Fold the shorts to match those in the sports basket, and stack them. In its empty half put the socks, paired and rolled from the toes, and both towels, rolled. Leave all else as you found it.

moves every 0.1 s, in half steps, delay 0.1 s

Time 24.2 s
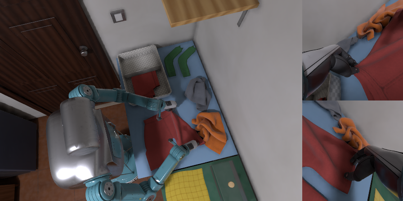C568 R541807289500600500591500541039t515520625i521574625m503574625e474775224 L515798351506600502407506463001t516466625i522450626m509449626e426776370

R489502494m501501501
R489502494
R491502495
hold
hold
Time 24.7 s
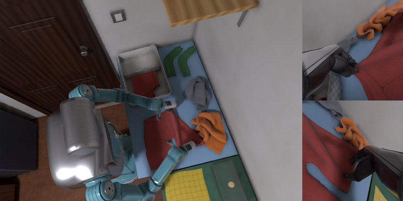C568 R538807287500600500591500541041t515519625i521575626m504575625e472776222 L515798351506600502407506463001t516466625i522450626m509449626e426776370

Ri500499499
hold
R500498500t499499499
R500490500m500499500
R502478501
R508466501t500500501i500500501
R513462504t501501501
R527466509
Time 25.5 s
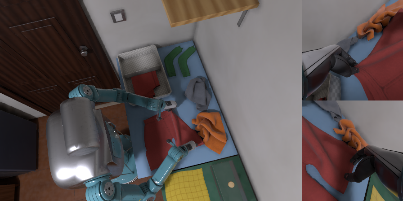C568 R539803287500600500591500541041t514518624i521574625m504574625e473775222 L515798351506600502407507463001t516466625i522450626m509449626e426776370

R537474510m500501500
R539482510
R533490508
R520496504
hold
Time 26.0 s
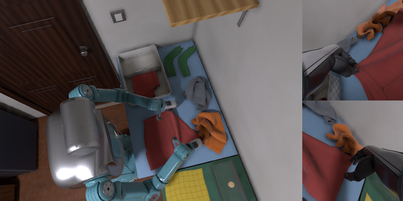C568 R548797290500600500591500541040t515519625i521574626m504575625e480771227 L515798351506600502407507463001t516466625i522450626m509449626e426776370

hold
hold
R507502504
R516508509
R522514516
R522522516
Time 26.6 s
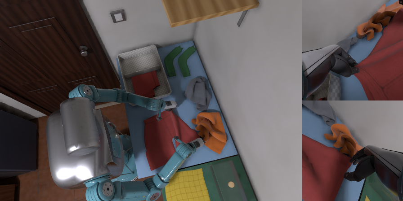C568 R550798291500600500591500541040t515519625i521574626m504575625e481770230 L515798351506600502407507463001t516466625i522450626m509449626e426776370

R520526511
R515530507
R509530505
R504524501
R500514500
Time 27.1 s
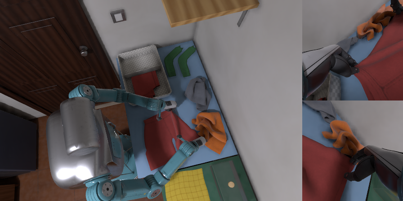C568 R554805294500600500591500541040t515519625i521574626m504575625e482769232 L515798351506600502407506463001t516466625i522450626m509449626e426776370

hold
hold
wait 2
R500504500
R500506500
R500506500
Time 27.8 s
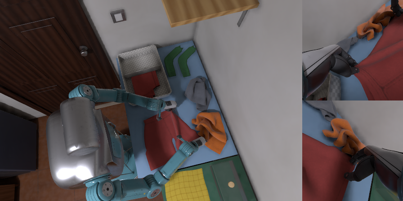C568 R554807294500600500591500541040t515519625i521574626m504575625e481770232 L515798351506600502407506463001t516466625i522450626m509449626e426776370

R500506500
R500506500
R500506500
hold
Rt500500499i500501499
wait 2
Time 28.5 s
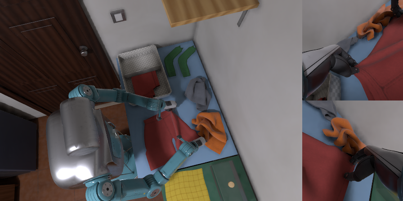C568 R554808294500600500591500541040t515519624i521574625m504574625e481770233 L515798351506600502407507463001t516466625i522450626m509449626e426776370

Rm499500500
Ri500501500
Rt500506500i500497500m500498500
R498506499t501517497i500490499m500495499
R497506497t502528493i500483497m501491498
R495506496t503531490i499480495m501489497
R495504496t503523492i499483495m500489498
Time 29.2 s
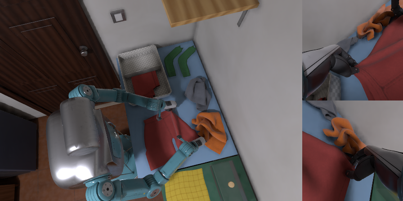C568 R554808294500600500591500541020t516533622i521566624m504569624e481770232 L515798351506600502407507463001t516466625i522450626m509449626e426776370

R494504498i500488496m500491499
R494504498t502513495i500487496m500493499
R494506498t502515494i500485495m500493499
R495508496t501516493i499484494m500493498
R493508496t502517492i499483493m500492498
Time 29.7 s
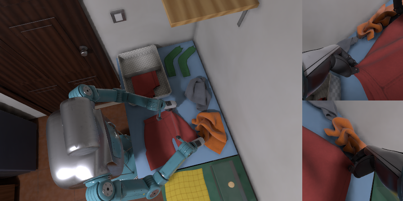C568 R553808293501600500591499541000t517545619i521559624m504559623e480771231 L515798351506600502407507463001t516466625i522450626m509449626e426776370

R493508496t502518492i499482493m500491498
R493508496
Ri499481493
R493508496t502520490i499480492m501491496
hold
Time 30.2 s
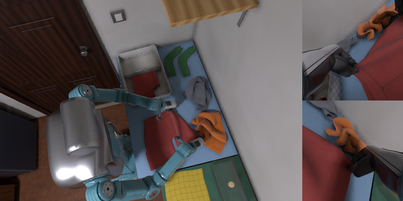C568 R552808293501600500591499541000t517545620i520559624m504558624e479771231 L515798351506600502407507463001t516466625i522450626m509449626e426776370

R495508496i501479492m501491497
Rt503521490
Ri501479491m500491496
R498508499t502523489i499479491m500490496
hold
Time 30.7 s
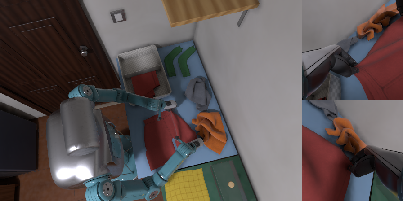C568 R551808292501600500591499541000t518544621i522558625m505557624e479772230 L515798351506600502407507463001t516466625i522450626m509449626e426776370

hold
R498508499t502524488m500489495
Rt502525488
Rm501489495
hold
Ri494481491
R500500500500500500500t502525487m500488495
R496494499
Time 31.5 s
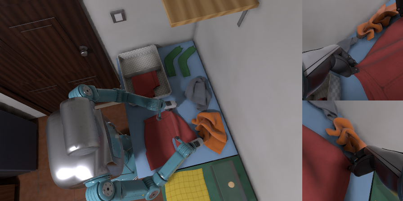C568 R551807292501600500591499541000t515544622i522557625m505556625e479772230 L515798351506600502407507463001t516466625i522450626m509449626e426776370

R495488496501500498500i499479490
R492472493501500496500i501478490
R490460493502500494500t505525487
R490454493504500495500t504526487
R489456494504500495500
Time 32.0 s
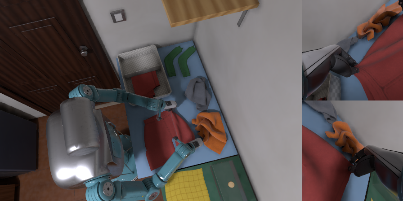C568 R549801291504600501591496541000t514544622i522556625m503554625e478772227 L515798351506600502407507463001t516466625i522450626m509449626e426776370

R491464495502500494500
R495474496i498479490m502489495
R496486499501500498500
hold
R500500500
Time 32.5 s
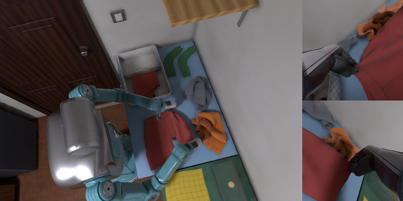C568 R547794290507600503591492541000t515544622i522556625m504555625e478772226 L515798351506600502407506463001t516466625i522450626m509449626e426776370

Ri498479490
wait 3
R498486499502498494500t505526486 L494492498504500493500
R497470497506498487500 L487482494507500485500
R489456494511498480500 L478472491507502477500
R483450493512496475500 L472470489510502474500
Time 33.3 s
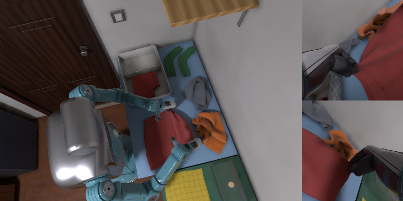C568 R547790290513599506590485542000t515544622i521556625m504555625e476773223 L513795350513599505408514464001t516466625i522450626m509449626e422777371

R480454489513496473500 L468474488512502470500
R476464488512496475500 L467478485511502472500
R469476484509496478500 L465484485508504475500
R462482481508496482500 L467488485507504479500
R450486478509498484500 L467492485506504481500
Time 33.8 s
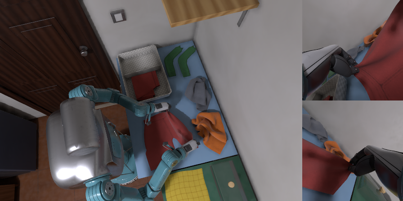C568 R541780287534592517582462542000t515544622i521556625m504555625e467777213 L506789347537592513413539469001t516465625i522450626m509449626e410781373

R443488473509498484500 L465492485506504483500
R442492473507498483500 L465496485506504483500
R442496473507498483500 L465498485506504483500e457502509
R443502473507498485500 L465502485505504485500
R447506475506498489500 L467502485504504489500
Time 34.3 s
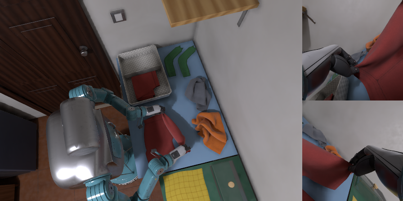C568 R527777280547585525574447540000t515544622i521556625m504555625e450780201 L497787343551584516420554474001t516465625i522450626m509449626e398782374

R449508475505498491500 L467506485503504490500
R449512475505496491500e432488457 L467508485503504490500
R449516477505496491500e427484460 L466512487503504490500
R449518477505498491500e422482467 L467512485503506490500
R450518478504498493500e424482474 L469512486502506492500
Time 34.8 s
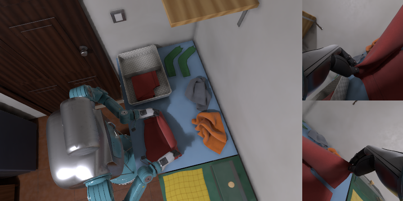C568 R514780274553579531568438539000t515544622i521556625m504555625e431777190 L489789339559579516424562479001t516465625i522450626m509449626e388782375

R454520479e429480479 L470514488502504494500
R459524478501498498500e434478483 L474518490501504496500
R458530480 L474522490
R460538481500498500500 L475524488500504500500
R464540482500496500500 L476524488500504500500
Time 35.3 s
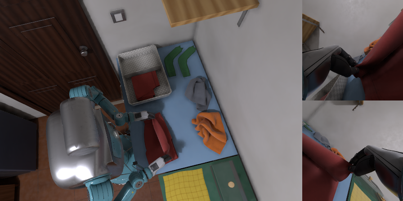C568 R503785269555577533566436539000t515544622i521556625m504555625e416773187 L482793336563576515426565482001t516465625i522450626m509449626e381780376

R471534486 L482522492500504500500
R478526491 L487518496500504500500
R489514494 L492510498
hold
hold
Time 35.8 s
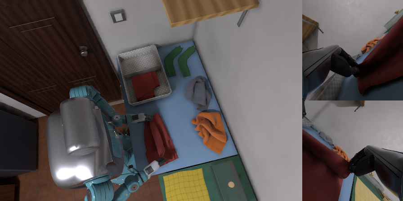C568 R496792266555577534565436541000t515544622i521556625m504555625e405769187 L478797334563576513425565485001t516465625i522450626m509449626e377779376

hold
L500500500
hold
R500500500
R498506499499500504500 L500504500499500504500
R496512499496500507500 L498508499499500508500
R492518498495500509500 L498510499499498510500
R490522497494502511500 L497512497498498512500
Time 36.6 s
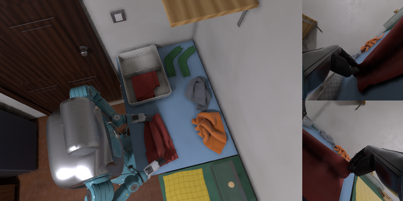C568 R496794266552579532567439542000t515544622i521556625m504555625e406768186 L477799333560579513423561484001t516465625i522450626m509449626e378780376

R490524497494502513500 L494512498498498514500e510502501
R492524498492500512500 L494512498497500516500
R492524498492500512500 L496514499497500516500
R493524496492502512500 L496514499498500514500
R492518498494502511500 L496510499497498510500
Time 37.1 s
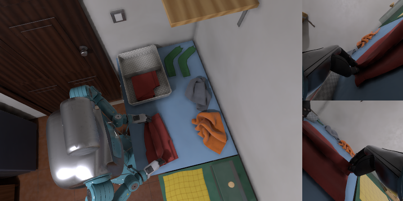C568 R493801264544586526574449545000t515544622i521556625m504555625e409768184 L476802333549586511416551482001t516466625i522450626m509449626e380780376

R494512498 L499506497498500508500
R498506499499500504500 L499504497499500504500
L500502500
R500500500500500500500
hold
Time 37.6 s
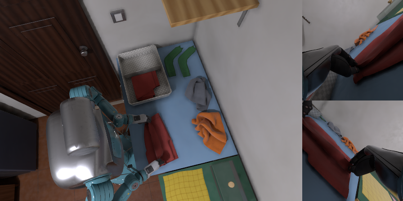C568 R492803264540589524576454545000t515544622i521556625m504555625e410769184 L475804332546588510414547481001t516466625i522450626m509449626e380781375

R500500500
hold
Rt503519491i499485493m501494496 Lt502472488i497517492m496508495
Rt501497499i500502499m500508499 Lt500494497i499496499m496493499
Rt500475503i500519501m500519500 Lt499515500i500478501m498477501
Rt500469502i499521500m500524500 Lt500521500i500473500m499474500
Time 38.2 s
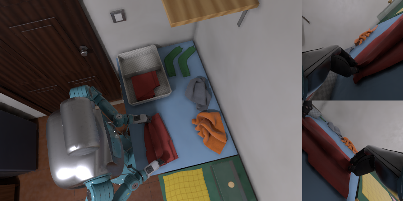C568 R492803264540588524576453545000t515544622i522556625m504556625e410769184 L475804333546588510414547481002t516465624i522449626m505447626e380781375

Rt500471502i499522500m500518500 Lt500525500i499477499m499479499
Rt500487500i499510500m500509500 Lt500512500i499486499m499490499
Rm500502500 Lt500506500i499495500
Lt500504500
Rt500501500
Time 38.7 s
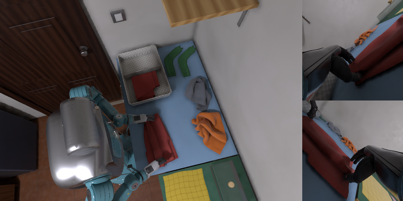C568 R492803264540588524576453545051t515514624i521580626m504579625e410769184 L475804333546588510414547481049t516484624i521420626m504420625e380781375

hold
Lt499505501
hold
hold
hold
Lt499505500
Lt499506500
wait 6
Lt499506500
hold
hold
R502488501497500503500 L500492500499502504500t500506500
R503476503496500507500 L502480501499504508500
R506472506495502509500 L508470501498506512500
R504482506496502507500 L511468497498508514500t500498500
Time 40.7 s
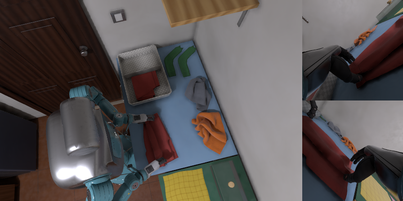C568 R492800264537590522577456546050t515514624i521580626m504579625e414769183 L475801332542590509412543482055t515490624i521421626m504420625e383781376

L507480498499506510500t500496500
L501492498t500495500
R500500500
hold
hold
